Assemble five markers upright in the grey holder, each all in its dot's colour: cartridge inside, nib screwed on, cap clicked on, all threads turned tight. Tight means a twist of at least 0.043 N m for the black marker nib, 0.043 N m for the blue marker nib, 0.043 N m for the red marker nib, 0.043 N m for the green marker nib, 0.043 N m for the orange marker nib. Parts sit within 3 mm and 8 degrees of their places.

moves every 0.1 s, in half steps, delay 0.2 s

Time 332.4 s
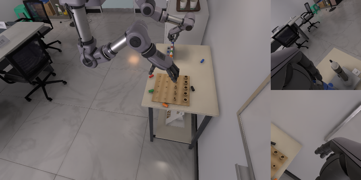C550 R520622373500600500597500478096t515488623i526605624m505606625r484606622l460602603e430612403 L561677529500600500586500449008t515466625i521444626m505442626r489460566l473462559e508601510

L499502498499608498500t501486495m500507497
L499502496499620498500t501486495i499508497m500508496r500500497
L499502496500622500500r500500497l500500498
L497500499501620497500l500500498
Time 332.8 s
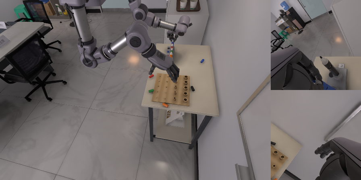C550 R519622373500600500597500478096t515488623i526605624m505606625r484606622l460602603e430612403 L561677528500600499530499405007t515465624i521445625m505442626r489460563l473462556e490608507

L497500499499624498500i499507498r500500497l500500498
L496500500499624498500r500499497l500499498
L497500499499620498500
L498502501499620496500
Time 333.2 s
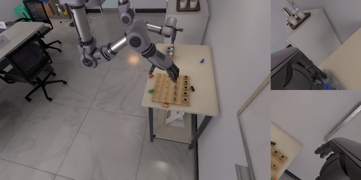C550 R519622373500600500597500478096t515488623i526605624m505606625r484606622l460602603e430612403 L561677528498600500446499416006t515465624i521445626m505442625r489460559l473462554e468613513

L498502501497622499500r500499498l500499498
L496500501497618499500
L496500501497614499500
L497500503496612500500r500499499l500499499
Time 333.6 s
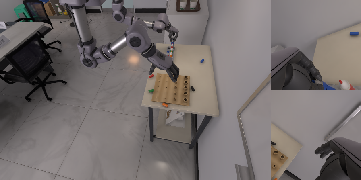C550 R520622373500600500597500478096t515488623i526605624m505606625r484606622l460602603e430612403 L560678528499600501401499486006t515465624i521445626m505442625r488458557l472461552e457611529

L499500503496612501500
L501502502496612501500
L500502500496614501500
L499500503496618501500
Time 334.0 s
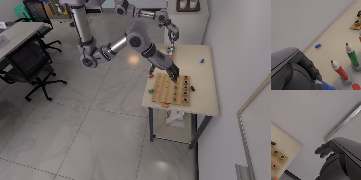C550 R520622373500600500597500478096t515488623i526605624m505606625r484606622l460602603e430612403 L560678529500600501415499553006t515465624i521445626m505442625r488457556l472460551e462607544

L499500503499622503500
L501500502499622503500
L501500502499624503500
L501500502499624503500
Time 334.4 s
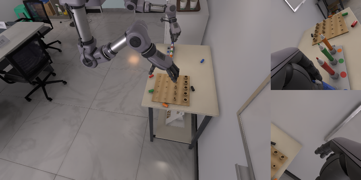C550 R519622373500600500597500478096t515488623i526605624m505606625r484606622l460602603e430612403 L560678529501600502483499599006t515465624i521445626m505442625r488457556l472460551e480603550

L503500501500620504500
L502500499501612504500
L501498497501598504500
L499498498501568504500
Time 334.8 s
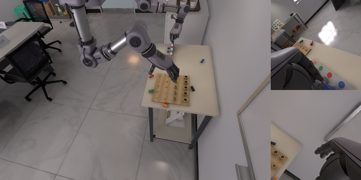C550 R520622373500600499597500478096t515488623i526605624m505606625r484606622l460602603e430612403 L561678529501600499572499570006t515465624i521445626m505442625r488457556l472460551e509599532

L500498500501534502500
L501498502503510501500
hold
hold
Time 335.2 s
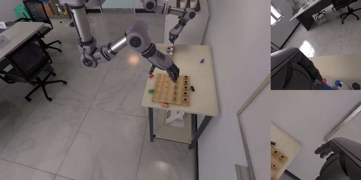C550 R519622373500600500597500478096t515488623i526605624m505606625r484606622l460602603e430612403 L561678529500600499590500544006t515464624i521445626m505441625r488457556l472460551e514596525

hold
L500500500500498500500t501490497i500505498m500507497
L502500499500494500500t500497499i500502499m500502499
L501500502500492500500t500501500i500499500m500499500
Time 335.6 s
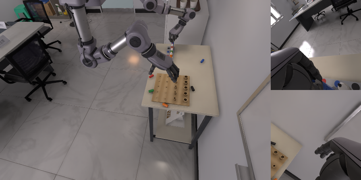C550 R519622373500600500597500478096t515488623i526605624m505606625r484606622l460602603e430612403 L561678529500600500590500544006t515464624i521445626m505441625r488457556l472460551e514596524

L501500502500486500500
L500500500500468500500t500501500i500499500m500499500
L499500498500442500500i500499500m500498500
L496502501500412500500t500503500i500497500m500496500
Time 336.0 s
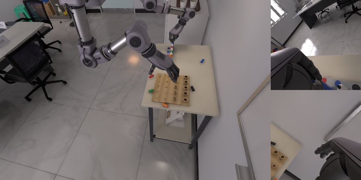C550 R519622373500600500597500478096t515488623i526605624m505606625r484606622l460602603e430612403 L561678529500600500583500555009t515466624i521444626m505440625r488457556l472460551e513597527

L494502502499390498500t500505500i501494500m500495500r500501503l500501502
L494500502499380498500t500504500i501493500m500497500r500502506l501502505
L496500500497380499500r500502508l501503506
L499500496497378499500l500501505
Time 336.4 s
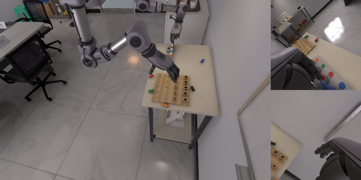C550 R519622373500600500597500478096t515488623i526605624m505606625r484606622l460602603e430612403 L560678530500600501525499597018t514470624i522439626m505436625r488458558l473461553e496602543

L499500496497378499500r500501504l500500504
L497500497499380498500
L499500496499382498500r500500502
L499500496499386496500
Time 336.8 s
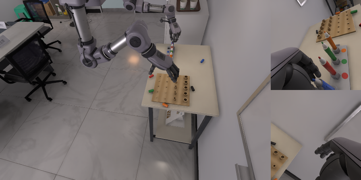C550 R519622373500600500597500478096t515488623i526605624m505606625r484606622l460602603e430612403 L560678529498600501442498581020t514471624i522436626m505436625r489460565l473462559e472604551

L500500496500386496500
L500500496501388497500
L502500495502388499500
L503500497502386499500
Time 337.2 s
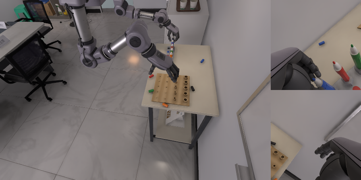C550 R519622373500600500597500478096t515488623i526605624m505606625r484606622l460602603e430612403 L560678529499600499403499524020t514471624i522436626m505436625r489460566l473462559e460608542

L503498497504382499500
L503498497504380499500
L504500499504378499500
L504500499503378501500
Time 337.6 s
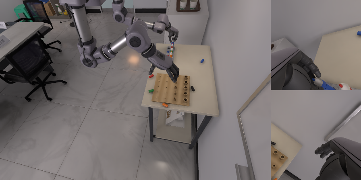C550 R519622373500600500597500478096t515488623i526605624m505606625r484606622l460602603e430612403 L560678528499600499423499436020t514471624i522436626m505436625r489460566l473462559e462612519

L504498499503376501500
L504496500503376501500
L503498501503376501500
L501498502501376504500
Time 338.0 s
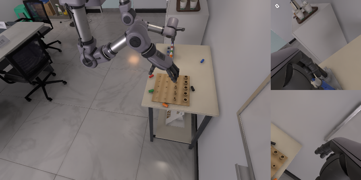C550 R519622373500600500597500478096t515488623i526605624m505606625r484606622l460602603e430612403 L561678528501600499500499400020t514471624i522436626m505436625r489460566l473462559e481611508

L501498502501378504500
L501496504501388502500
L499496503499404503500
L498498501499432503500
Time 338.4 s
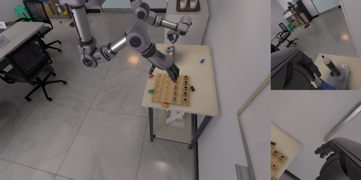C550 R520622373500600500597500478096t515488623i526605624m505606625r484606622l460602603e430612403 L561678529501600500576499435020t514471624i522436626m505436625r489460566l473462559e504603509

L498498501499466503500
hold
hold
hold
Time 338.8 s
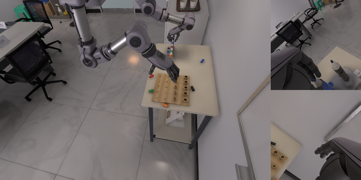C550 R519622373500600500597500478096t515488623i526605624m505606625r484606622l460602603e430612403 L561678529500600500592500462020t514471624i522436626m505436625r489460566l473462559e510599511

L502500499500502500500t501498501i500505500m500504500
L500500500500504500500t501496501i499507500m500505500
L500500500500506500500m500505500
L500500500501506502500t500494500i499507500m500506500
L499500498500508500500t500494500i499507500m500505500
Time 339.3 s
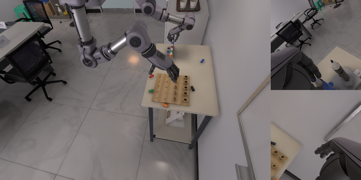C550 R519622373500600500597500478096t515488623i526605624m505606625r484606622l460602603e430612403 L561678529500600500592500460014t515468625i522441626m505440626r489460566l473462559e510600511

L501500497500512500500t500494499i499507499m500506499
L497502499500532500500t500494498i500504498m500502498
L499502498500556500500t501489496i500505497m500504497r500500498l500500498
L499504496500586500500t502483494i499507497m500506496r500500497
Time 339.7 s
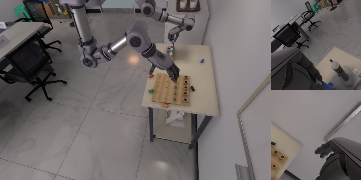C550 R519622373500600500597500478096t515488623i526605624m505606625r484606622l460602603e430612403 L561677529500600500588500453008t515467626i521446627m505443626r489460566l473462559e508601510

L499502498499608498500m500508496l500500497
L499502498499620498500i499508497r500500497
L497502497501622497500t501486495r500500497l500500498
L499502496501620497500l500500498
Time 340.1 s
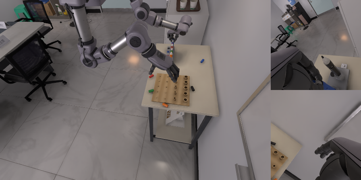C550 R520622373500600500597500478096t515488623i526605624m505606625r484606622l460602603e430612403 L561678529499600499550500414006t515465624i521445626m505442625r489460563l473462557e496606507

L497502497499622498500r500500497l500500498
L497502499499622498500
L497502499499622498500i499507497r500499497l500499498
L496502500497622499500
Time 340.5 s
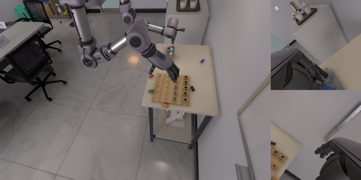C550 R519622373500600500597500478096t515488623i526605624m505606625r484606622l460602603e430612403 L561678528499600500456500410006t515465624i521446626m505442625r489460560l473462554e468613513

L496502501497620499500
L496502501497618499500r500499498l500499498
L496502501496612500500
L498502501496612500500
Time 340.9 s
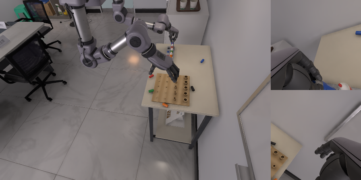C550 R519622373500600500597500478096t515488623i526605624m505606625r484606622l460602603e430612403 L560678528499600502403500476006t515465624i521446625m505442625r488459557l473461553e458611529

L499502503496610501500
L499502503496612501500
L499502503496616501500
L497502503497616503500
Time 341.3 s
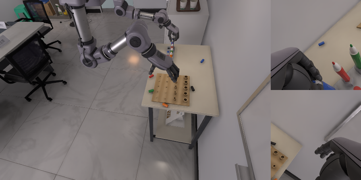C550 R519622373500600500597500478096t515488623i526605624m505606625r484606622l460602603e430612403 L560678529500600502416499554006t515465624i521446625m505442625r488458556l472460551e465606547

L499502503497618503500
L499502503497620503500
L499500503499622503500
L501500502499622503500
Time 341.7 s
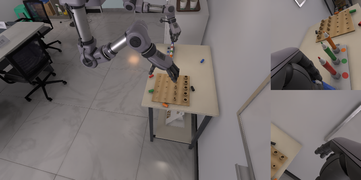C550 R520622373500600500597500478096t515488623i526605624m505606625r484606622l460602603e430612403 L561678529501600501484499599006t515465624i521446625m505442625r488458556l472460551e487603548

L502502499500624504500
L502500499501612504500
L499500498501598504500
L497500499503570503500
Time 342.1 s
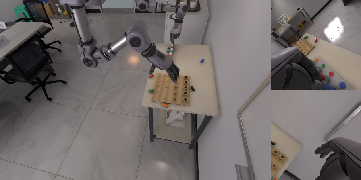C550 R520622373500600499597500478096t515488623i526605624m505606625r484606622l460602603e430612403 L561678529501600499565500576006t515465624i521446625m505442625r488458556l472460551e509598532

L499500498503536501500
L500500500
hold
hold
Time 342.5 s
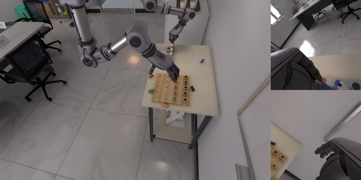C550 R519622373500600500597500478096t515488623i526605624m505606625r484606622l460602603e430612403 L561678529501600499590500544006t515465624i521446625m505442625r488458556l472460551e514596524

L500500500501496502500t501487496i500505498m500507497r500499500l500499500
L501500502501494502500t501495499i500502500m500503499
L501500502500492500500t500501500i500499500m500499500r500501500l500501500
L500500500500486500500r500501500l500501500
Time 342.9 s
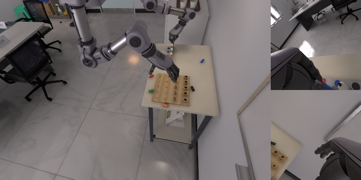C550 R519622373500600500597500478096t515488623i526605624m505606625r484606622l460602603e430612403 L561678529500600500590500545006t515465624i521446625m505442625r488458556l472460551e515596524

L498500501502466499500t500501500m500499500
L500500500502444499500t500501500i500499500m500498500
L496502501500414500500t500502500i500498500m500497500
L496502501499392498500t500505500i501494500m500495500r500500502l500500502
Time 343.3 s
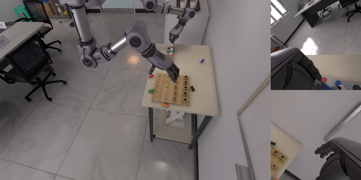C550 R520622373500600500597500478096t515488623i526605624m505606625r484606622l460602603e430612403 L561678529500600501580500560009t515467624i521444625m505441625r488458556l472461551e511598529

L494500502499380498500t500503500i501493500r500501505l500501504
L495500498497378499500m500498500r500502506l500501505
L497500497497378499500r500502506l500501505
L499500496497378499500r500501505l500501504
